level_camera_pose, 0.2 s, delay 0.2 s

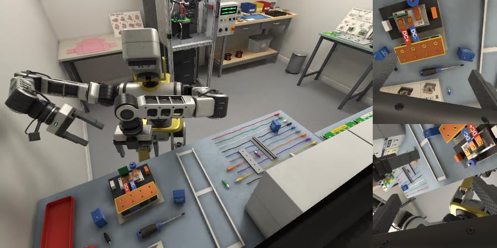R -332 464 430, 71 71 2, -71 71 -2, 110. L -165 517 389, 0 100 0, 100 0 3, 110. Base. Camera 807, 0 69 72, 100 0 0
R417616358571571502429571498110 L459629347500600500600500503110 B500500500

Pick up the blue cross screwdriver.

R417616357571571502429571498070 L459631346500600500600500510103
